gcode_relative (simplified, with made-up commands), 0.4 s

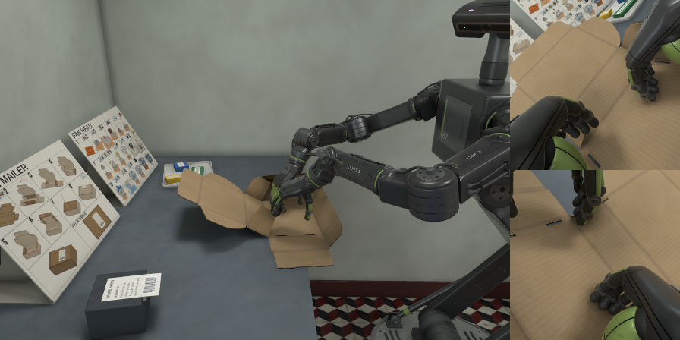R 549 -70 22, -17 1 -98, 85 50 -14, 50, tips 15 14 124, 21 81 125, 4 78 124, -13 79 122, -28 82 109. L 551 72 65, 4 -10 -99, -93 35 -7, 70, tips 15 -4 125, 21 -89 125, 4 -89 126, -12 -90 121, -27 -92 108. Base. Camera 609 1115 605, 5 -93 -36, -100 -4 -2

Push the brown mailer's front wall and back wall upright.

T1 G91 G1 X0.0 Y0.0 Z0.0 A0.0 B0.0 C0.0 S62.5
T1 M100 (index) 0.0 -1.1 -0.1
T1 M100 (middle) 0.1 2.0 0.0
T1 M100 (ring) 0.0 1.3 0.0
T2 G91 G1 X-2.4 Y-5.7 Z-1.0 A4.2 B1.1 C-15.6 S70.5
